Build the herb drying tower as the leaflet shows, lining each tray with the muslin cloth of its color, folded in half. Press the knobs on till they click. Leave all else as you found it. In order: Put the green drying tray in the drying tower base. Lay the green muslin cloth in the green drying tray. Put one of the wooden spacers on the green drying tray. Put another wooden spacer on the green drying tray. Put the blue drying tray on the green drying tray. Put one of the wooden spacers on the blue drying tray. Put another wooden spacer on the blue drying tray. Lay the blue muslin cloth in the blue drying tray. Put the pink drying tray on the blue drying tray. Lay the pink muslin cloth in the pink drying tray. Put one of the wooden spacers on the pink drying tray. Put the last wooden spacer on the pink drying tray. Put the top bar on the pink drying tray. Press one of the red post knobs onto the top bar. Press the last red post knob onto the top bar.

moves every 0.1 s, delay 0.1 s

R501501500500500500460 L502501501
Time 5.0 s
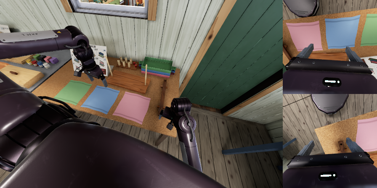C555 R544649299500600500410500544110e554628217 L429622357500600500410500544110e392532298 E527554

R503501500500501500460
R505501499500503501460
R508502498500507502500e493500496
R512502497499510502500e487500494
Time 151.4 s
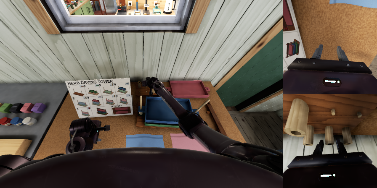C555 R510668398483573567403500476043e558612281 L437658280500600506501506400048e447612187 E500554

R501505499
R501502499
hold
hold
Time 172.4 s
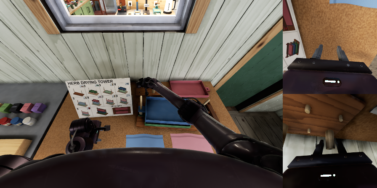C555 R494671398470573562410500457042e556600292 L437659280500600506501506400048e447612187 E500554

hold
hold
R501498499500500500495
hold
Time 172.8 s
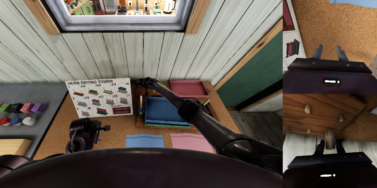C555 R494671398470573562410500457037e556600292 L437659280500600506501506400048e447612187 E500554

R501499499500500500495
hold
R500499498500500500495
hold
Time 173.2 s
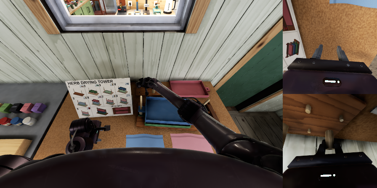C555 R494671398470573562410500457027e556600293 L437659280500600506501506400048e447612187 E500554

R501499499500500500495
hold
hold
hold
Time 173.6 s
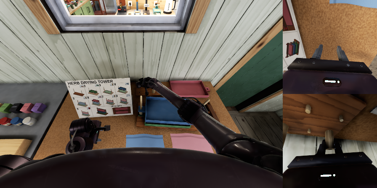C555 R494671398470573562410500457026e556600293 L437659280500600506501506400048e447612187 E500554

R500496498 L500497499
R500490498e499490502 L500491499e499494502
R501484499e498481502 L501484499e499485502
R501477499e498478501 L501478499e498481502
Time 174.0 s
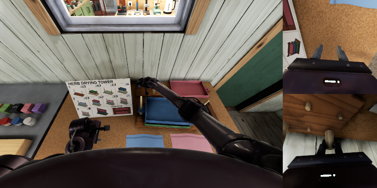C556 R494671397470573562410500456026e556601292 L437658280500600506501506400048e447613187 E500554

R501473498e501479501 L500474499e498482503
R501475499e500478501 L500476499e499482503
R500477499e498479501 L501479499e499482502
R500479499e498479501 L501480499e499482502
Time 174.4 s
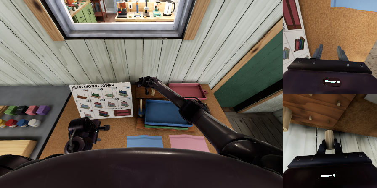C555 R494669398470573562410500457026e557601293 L437657280500600506501506400048e447613187 E500554

R501480499e498479501 L500480499e499482502
R501480498e498479501 L500481499e500482502
R501479498e498479500 L501480499e500481502
R501479499e497479501 L501479498e499481502
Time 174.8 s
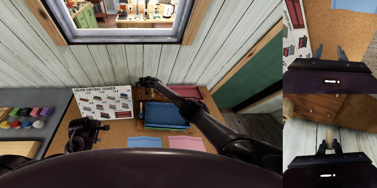C555 R494669397470573562410500456026e557601293 L437657280500600506501506400048e447613187 E500554

R500480499e497479501 L501480498e499482502
R500481498e497480501 L500482499e500483502
R500485499e495479501 L500486499e501482502
R501492499e494485501 L501493499e501488502
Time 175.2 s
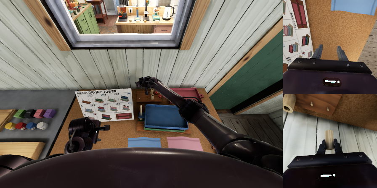C555 R494670398470573562410500457026e557601293 L437657280500600506501506400048e447613187 E500554

Le500496502
hold
hold
hold
R503495496
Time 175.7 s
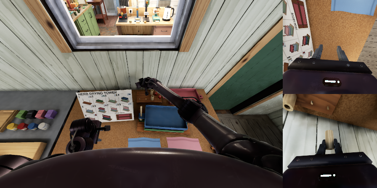C555 R494671398470573562410500456026e556599293 L438659280500600506501506400048e447612187 E500554

R505491493
R508486489
R511481485
R515476482
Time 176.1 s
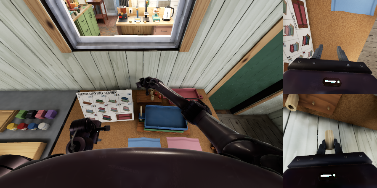C556 R496668395471573562410500457026e562601291 L438659280500600506501506400048e448612187 E500554

R516473480
R516472479 L500499499
R515472478
R512474476
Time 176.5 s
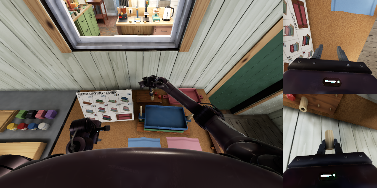C555 R502657387470573562410500457026e576604286 L437659280500600506501506400048e447612187 E500554

R509475473
R505476470
R502477468e515501490
R501478468
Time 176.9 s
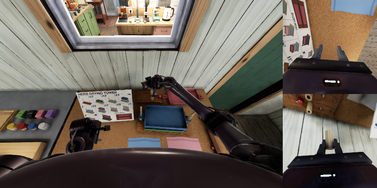C555 R507646375470573562410500457026e585605279 L437659280500600506501506400048e447612187 E500554

R501479468
R500480468
R498482467
R495487466
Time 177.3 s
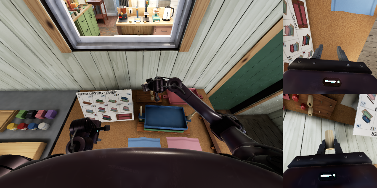C555 R507636362470572562410500457026e590606275 L437658280500600506501506400048e447612187 E500554

R492491464500501500500
R490494463e499506490
R489497463500502500500e498506491
R489500463e499507490
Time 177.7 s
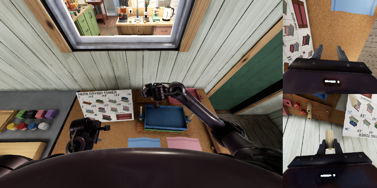C555 R505632346471572563410500457026e591609270 L437659280500600506501506400048e447612188 E500554

R490502464e501505489
R492505468e506501492
R494506474e509496497
R496505481e508494500
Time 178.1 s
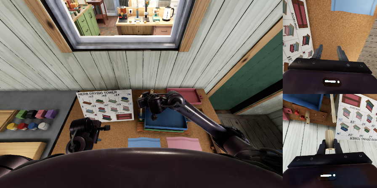C555 R500633331472572563409501459026e593611265 L437658280500600506501506400048e447612188 E500554

R497503488e505495500
R498502493499500501500e502498500
Re500499500
R500499499500500500500
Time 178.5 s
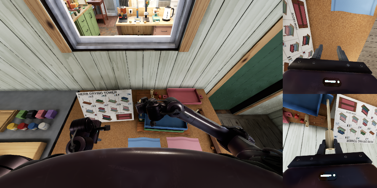C555 R499635325472573562409500459026e595609265 L437659281500600506501506400048e447612188 E500554

hold
R500500499
hold
R499501500
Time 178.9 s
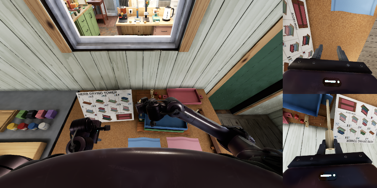C555 R499635325472573562409500459026e595609265 L437659281500600506501506400048e447612188 E500554

R499503500501500499500
R499505500
R499506500
R499508499
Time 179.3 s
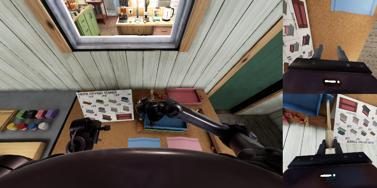C555 R499637326472573563409501459026e597607268 L437659280500600506501506400048e447612188 E500554

R500508498
R501508498
R500508499
R500508499
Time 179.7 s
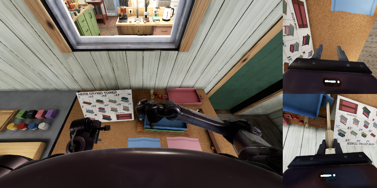C555 R498641326472573563409501459026e599603270 L437659280500600506501506400048e447612188 E500554

R500509499
R500508499
R500507499
R500505499
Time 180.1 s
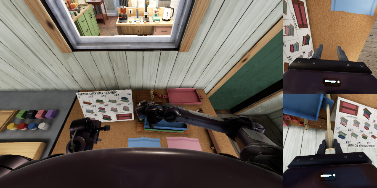C555 R498645326472573563409501459026e601600273 L437659280500600506501506400048e447612188 E500554

R500504499
R500502499
hold
R500500499
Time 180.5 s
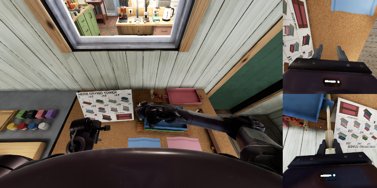C555 R498646326472573563409501459026e601599273 L437659280500600506501506400048e447612188 E500554

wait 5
R499500498
hold
hold
hold
R500501499 L500501499
R500506499e500507501 L500506499e499508501
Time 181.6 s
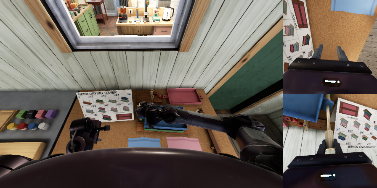C555 R498647326472573563409501459026e601599274 L437659280500600506501506400048e447612188 E500554

R500513499e500515500 L500513499e499516501
R500520499e500519500 L500520499e499520501
R500524499e500518502 L500524499e500520500
R500524499e500518502 L500524499e501520500
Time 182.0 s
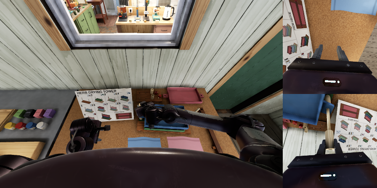C555 R498647326472573563409501459026e601599274 L437659281500600506501506400048e447612188 E500554

R500521499e500519501 L500521499e500520501
R500519499e500520500 L500519499e499520501
R500518499e500520500 L500518499e500520501
R500518499e500520500 L500518499e500520501
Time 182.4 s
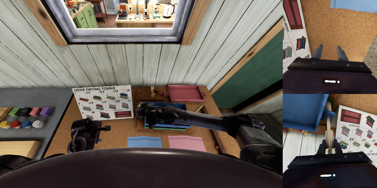C555 R498649326472573563409501459026e601598275 L437661280500600506501506400048e447612188 E500554

R500517499e500520500 L500518499e499520501
R500518499e500520500 L500518499e499521501
R500519498e500521499 L500518499e500521501
R500518499e500521499 L500518499e500521501
